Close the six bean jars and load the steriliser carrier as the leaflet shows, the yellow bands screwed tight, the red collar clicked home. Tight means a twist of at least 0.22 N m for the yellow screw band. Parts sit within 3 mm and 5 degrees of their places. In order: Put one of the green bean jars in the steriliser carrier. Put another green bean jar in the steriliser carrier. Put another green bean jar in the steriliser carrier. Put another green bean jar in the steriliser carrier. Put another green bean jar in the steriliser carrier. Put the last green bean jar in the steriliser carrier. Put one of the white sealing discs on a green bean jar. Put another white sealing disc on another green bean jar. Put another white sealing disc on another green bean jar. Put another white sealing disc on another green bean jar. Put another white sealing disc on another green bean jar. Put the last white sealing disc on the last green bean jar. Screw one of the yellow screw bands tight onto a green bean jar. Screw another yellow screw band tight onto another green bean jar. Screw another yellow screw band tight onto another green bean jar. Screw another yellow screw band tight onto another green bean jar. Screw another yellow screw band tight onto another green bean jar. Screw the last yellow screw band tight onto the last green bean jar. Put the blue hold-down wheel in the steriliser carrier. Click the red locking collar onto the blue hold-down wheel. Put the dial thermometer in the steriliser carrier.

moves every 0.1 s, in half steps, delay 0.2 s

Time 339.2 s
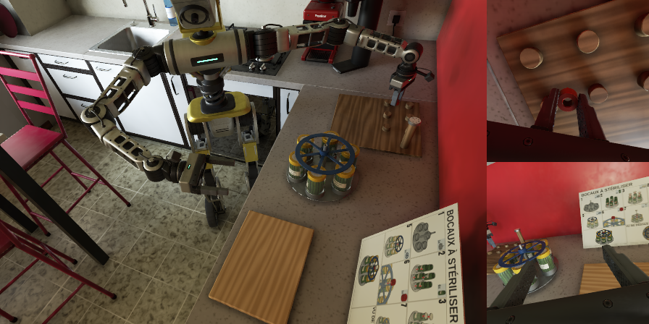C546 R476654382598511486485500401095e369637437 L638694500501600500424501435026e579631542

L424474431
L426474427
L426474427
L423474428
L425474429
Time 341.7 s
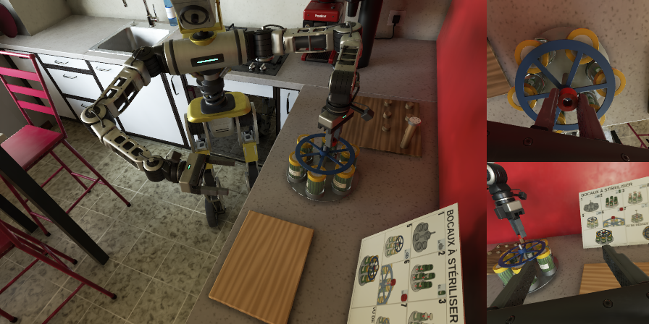C546 R476654382598511486485500401095e368637437 L554665420500600500424500435026e576613488

L482524523
L493520512
L496520505
L499518502e500498500
L500512500
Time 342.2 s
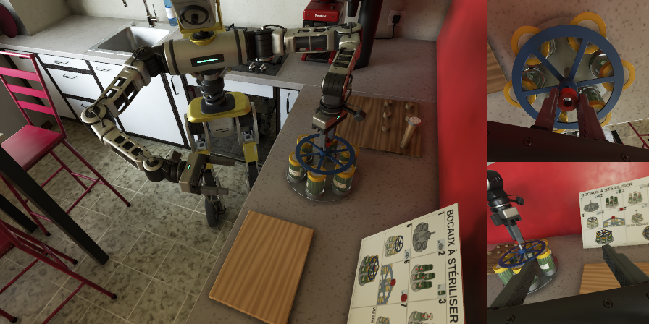C546 R476654382598511486485500401095e368637437 L551670424500600500424500435026e577615491

hold
hold
hold
L500512500
L500524500
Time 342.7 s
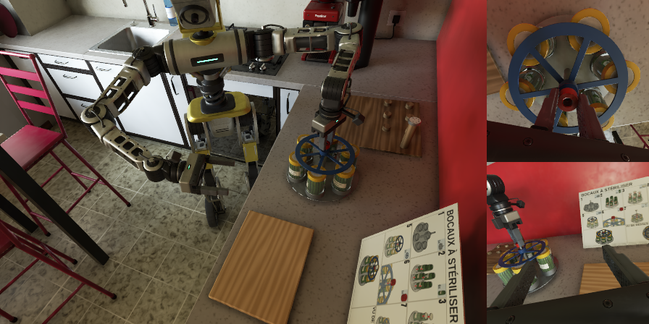C546 R476654382598511486485500401095e368637437 L551672424500600500424500435026e577615491

L500526500
L500522500
L502528501
L502536501
hold
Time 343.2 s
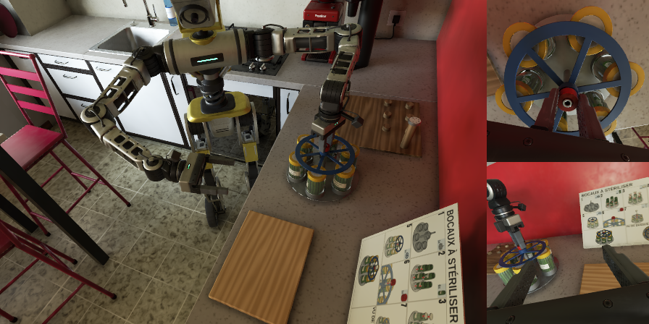C546 R475654382598511486485500401095e369637437 L551675424501600499424500435026e577616491

L500534500
hold
hold
L500522500
L500512500
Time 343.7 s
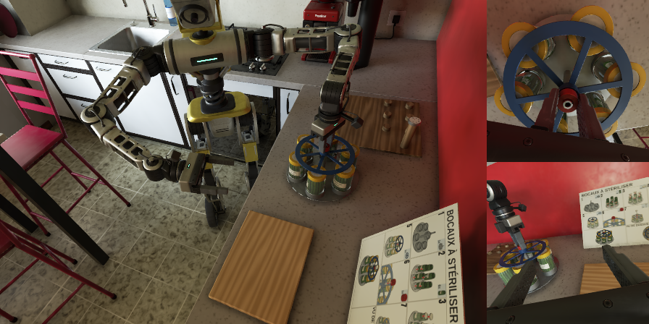C546 R475654382598511485485500401095e369637437 L551676424501600499424500435026e577616491

L500504500
L500496500
L500494500
hold
hold
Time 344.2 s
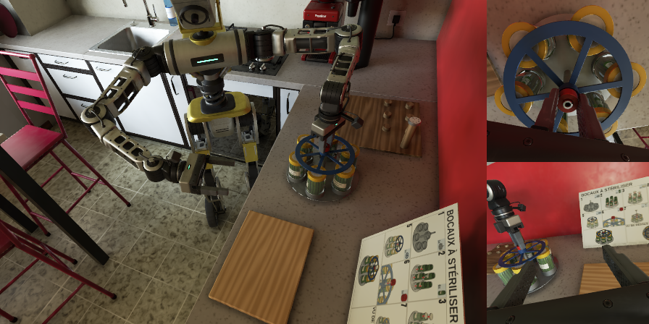C546 R476654382598511486485500401095e368637437 L551676424500600500424500435026e578617491

L500496500
L500500500502500501516
hold
L500502500
hold
L500496500
L502472501
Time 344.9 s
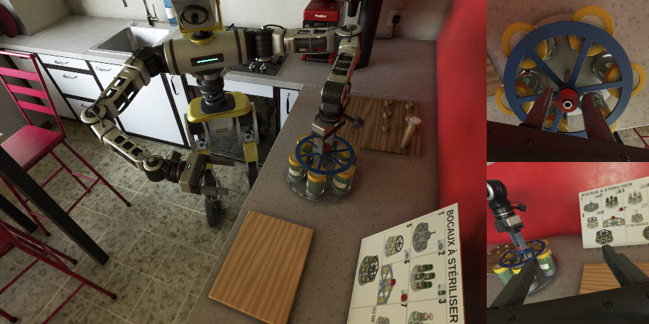C546 R476654382598511485485500401095e368637437 L551676424500600500424500435042e577616491

L509450504498500499516
L536452512
L565470520498500499500
L587488524497498497500
L598498529497500497500e515504554
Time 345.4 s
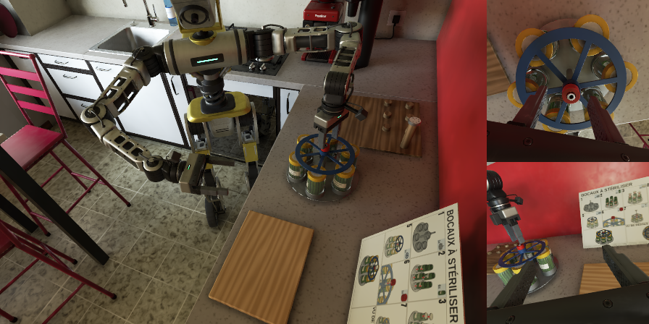C546 R476654382598511486485500401095e368637437 L556667426500600499424500435058e579615496

L603500533497500497500
L606500532495500496500
L606502532
L604504531497500497500
L604502531496500494500
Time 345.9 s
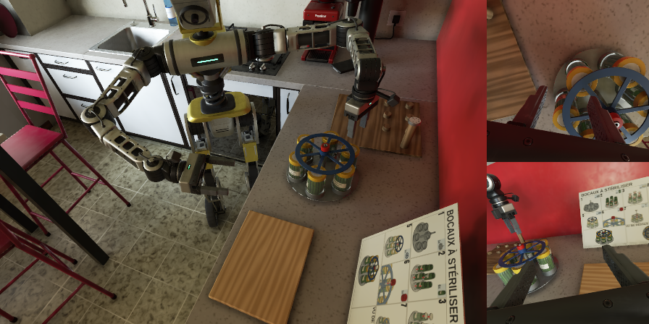C546 R476654382598511486485500401095e368637437 L583666433503600496424499435058e582618509

L604502531496500494500
L604502531497500497500
L605502529497500497500
L607500530496500494500
L602500530496500494500
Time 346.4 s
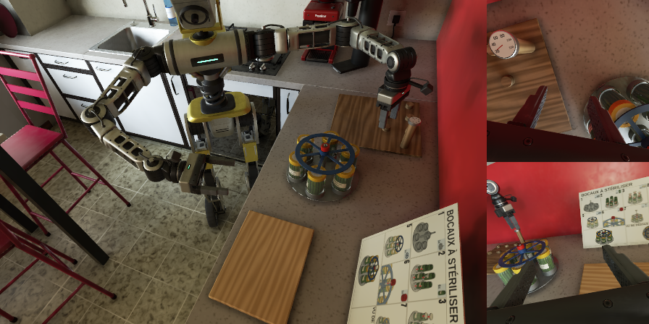C546 R476654382598511486485500401095e368637437 L610667442506600493424500435058e583621513

L588502527497498497500
L568502519497498497500
L537500509
hold
L501498498
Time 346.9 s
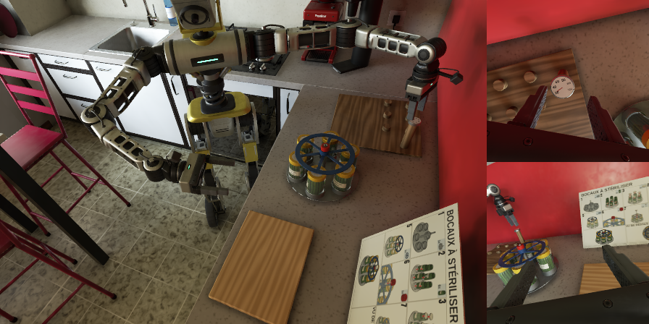C546 R476654382598511485485500401095e368637437 L633667449508599490425500434058e583620510

hold
L500504500
L499528497
L499552497e499506504
L498556499e500506504
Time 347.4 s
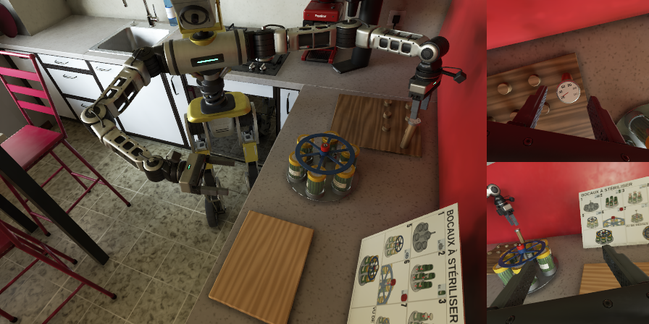C546 R476654382598511486485500401095e368637437 L634668449509599490425500434058e583621510

L498540499e501506503
L500522500e499506502
hold
hold
hold
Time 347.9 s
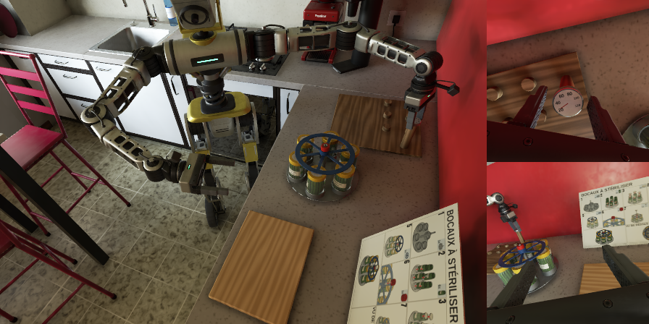C546 R476654382598511486485500401095e368637437 L633678449509599490425500434058e583622510

L500500500500500500467
hold
hold
hold
hold
hold
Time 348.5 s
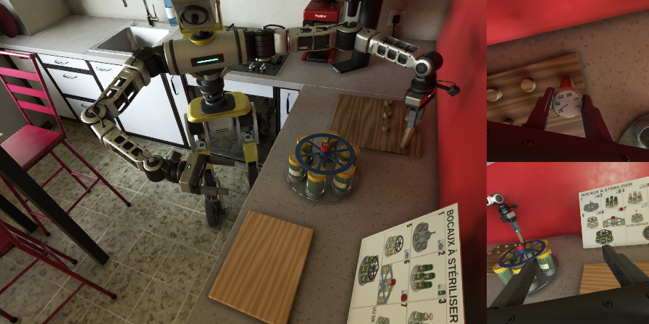C546 R476654382598511486485500401095e368637437 L633678449509599490425500434038e583622510

L500468500
L500434500
L498406499
L498396499
L496394499500502500500e496464479
L490404498500504500500e496462479
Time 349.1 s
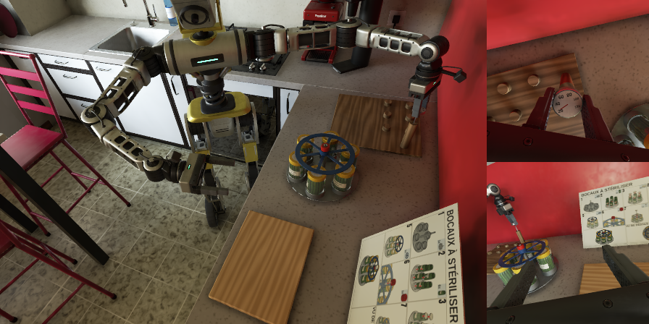C546 R476654382598511486485500401095e368637437 L633661448509599489425500434038e582618509

L463430490502514501500
L434458478502524501500
L412480471502530501500
L401490469501536503500
L395494466501538503500
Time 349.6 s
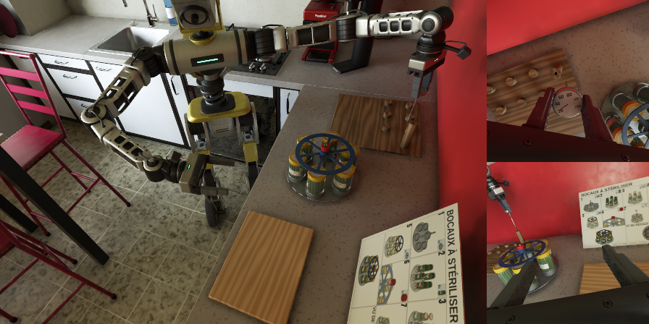C546 R476654382598511486485500401095e368637437 L618644444507599489414501449038e582614509

L393494466501538503500
L393494466501538503500
L393494466501540503500e496488488
L391494465499540502500
L391492465499538502500
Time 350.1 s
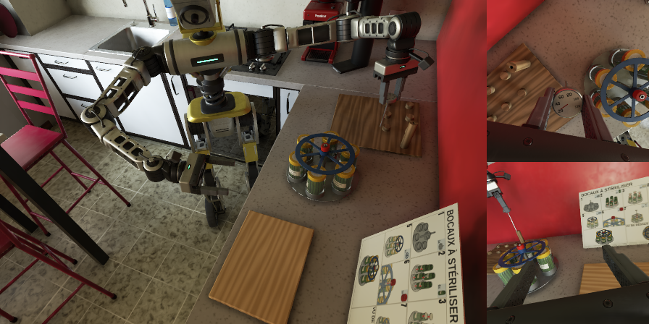C546 R476654382598511486485500401095e368637437 L590642435503599488401500483038e582614509

L393494466499538502500
L393494466499538502500
L393492466499538502500e486478460
L397492467497538501500e484476459
L411494471497532501500e483480461
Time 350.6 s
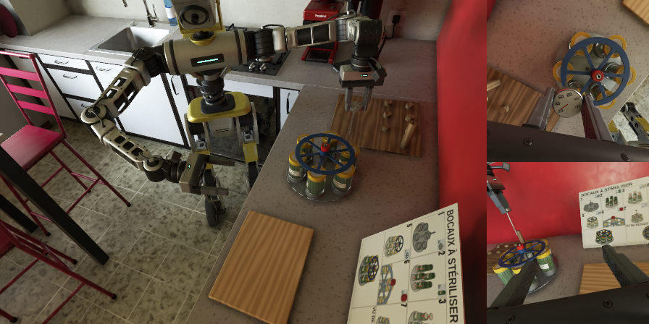C546 R476654382598511485485500401095e368637437 L565640426498599488401500514038e579610500

L429496478497526501500
L461498489
L486498497500504500500
hold
hold
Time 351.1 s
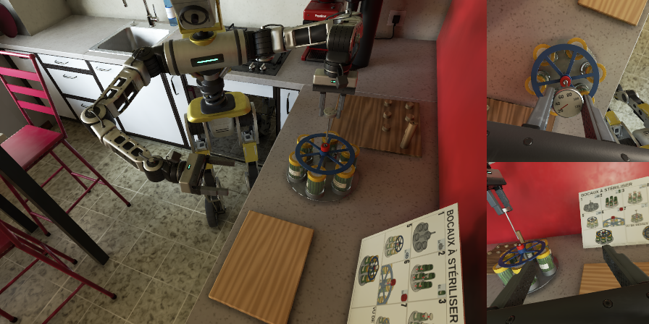C546 R476654382598511486485500401095e368637437 L550639422496599487405500533038e576607493

L506514507
L508526512
L506528511
L504522506
L502520501
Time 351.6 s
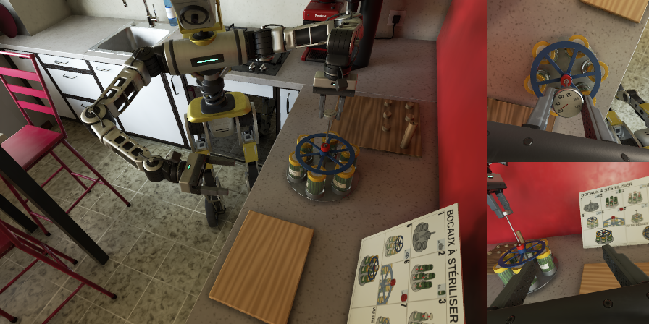C546 R476654382598511486485500401095e368637437 L551643423496599487405500532038e578609495

L500518500
hold
hold
hold
L502522501
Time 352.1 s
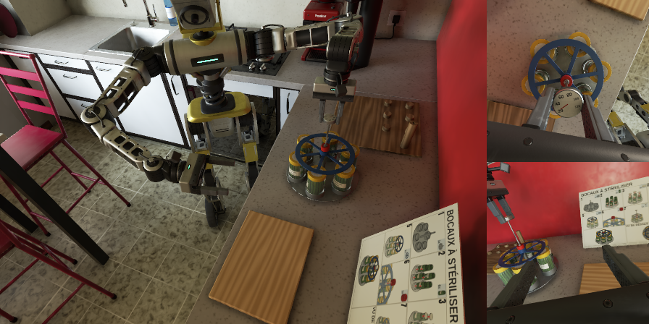C546 R476654382598511486485500401095e368637437 L551647424495599487405500532038e578610496

L502544501
L502556501
L500554500
L500556500
L502556501e503512503
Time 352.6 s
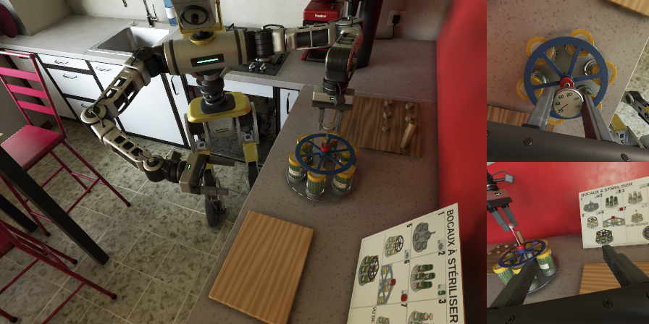C546 R476654382598511486485500401095e368637437 L551657424495599487405500532038e579614497

L502554501e502506505
L502550501
L502540501
L502528501
L502516501
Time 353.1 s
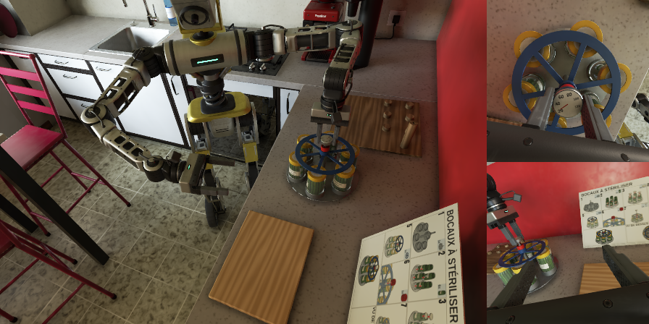C546 R476654382598511486485500401095e368637437 L551671424495599487405500533038e580616498

hold
hold
L502502501500500500516
hold
hold
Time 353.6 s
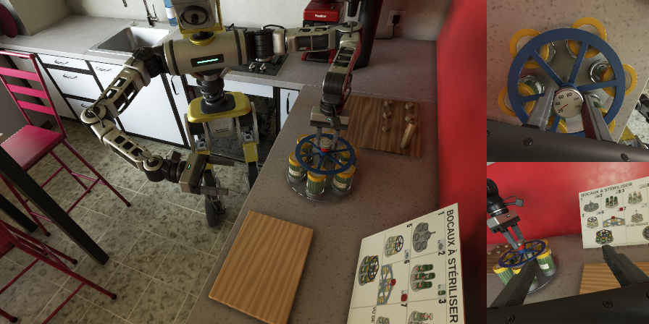C546 R476654382598511486485500401095e368637437 L551673424496599487405500532054e580617498

hold
L498492499
L499466502
L496438509503500499536
L486426535510500497500
L476430559515500495500
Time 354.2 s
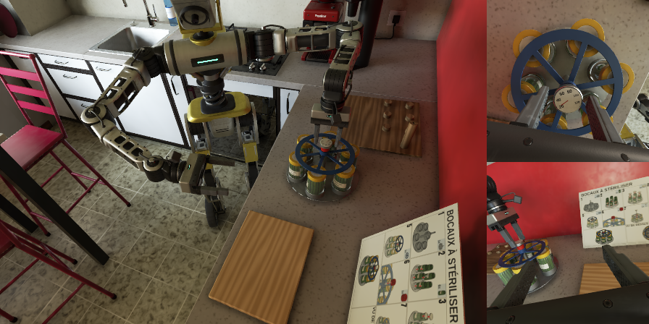C546 R476654382598511486485500401095e368637437 L550664425496599488405500532072e580616498

L473442567517500494500
L476458559517500494500
L486478535
L495492513
hold
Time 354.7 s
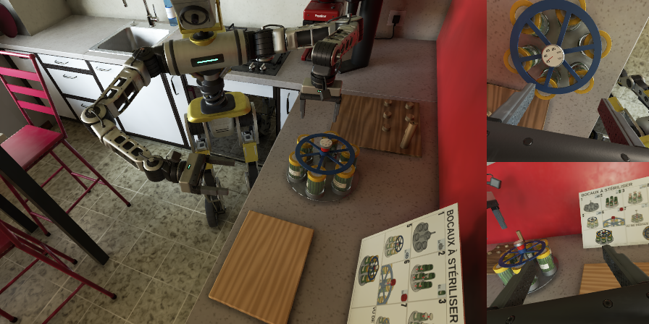C546 R476654382598511486485500401095e368637437 L545653438500600499405500532090e580612500

hold
hold
hold
hold
hold
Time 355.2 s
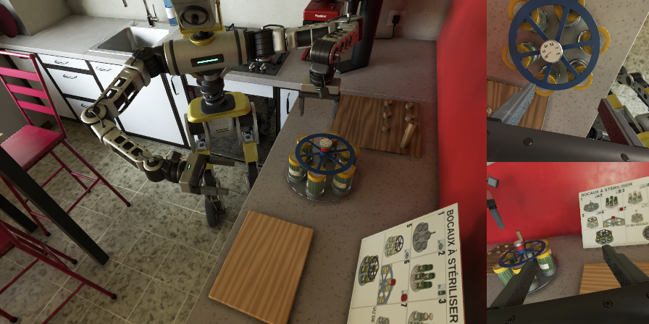C546 R476654382598511486485500401095e368637437 L545653439500600500405500532090e580612500

hold
hold
hold
